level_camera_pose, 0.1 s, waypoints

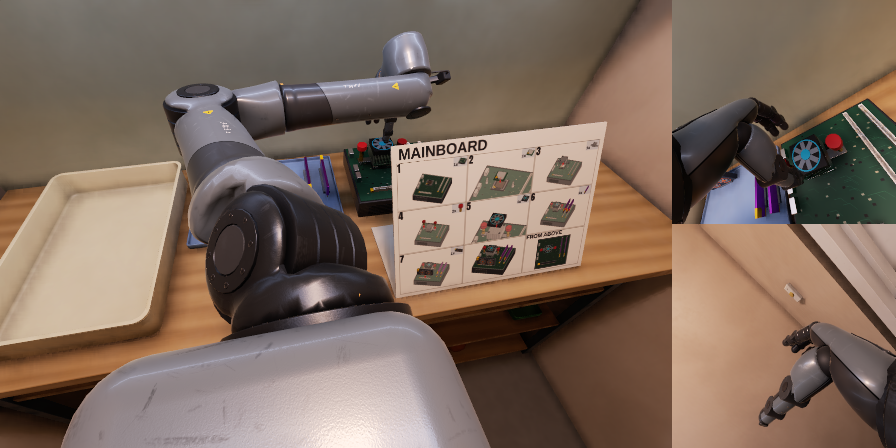R 511 174 -279, 66 4 75, 75 -8 -65, 96, tips 17 -13 122, 29 106 123, 6 107 125, -18 107 121. L 105 417 674, -1 100 -1, 29 0 -96, 68, tips 17 -4 123, 27 -88 125, 6 -88 124, -13 -40 65. Head 79 49. Camera 579, 0 75 66, 100 0 0
R628543180566504575575492435096t500500500i500500500m500500500r500500500 L526604419499600499529500404068t500500500i500500500m500500500r500500500 E500500

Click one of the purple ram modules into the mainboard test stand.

R628543180566504575575492434096 L517603419499600499562500422068t500499500i501500500m500500501r500500502 E499500
